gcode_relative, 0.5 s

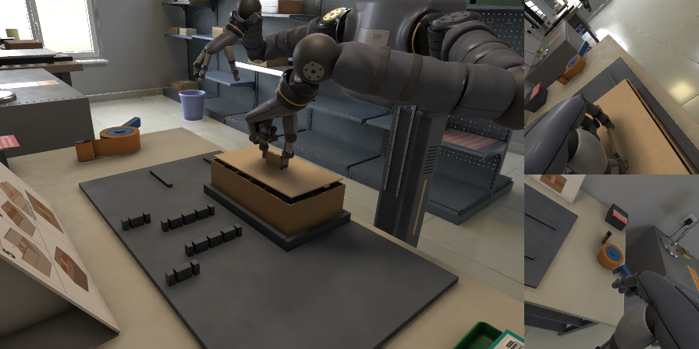R 473 -246 191, 0 0 -100, 100 0 0, 96, tips 15 -12 123, 21 106 124, 4 106 125, -13 107 122, -28 104 102. L 519 243 124, 0 0 -100, -25 97 0, 27, tips 15 -17 124, 15 -74 125, 6 -45 63, -10 -42 56, -22 -42 51. Base. Camera 824 847 386, -38 -83 -41, -91 41 3

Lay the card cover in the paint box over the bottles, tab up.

T2 G91 G1 X0.5 Y-0.6 Z-3.2 A-0.6 B-0.1 C-0.1 S11.5
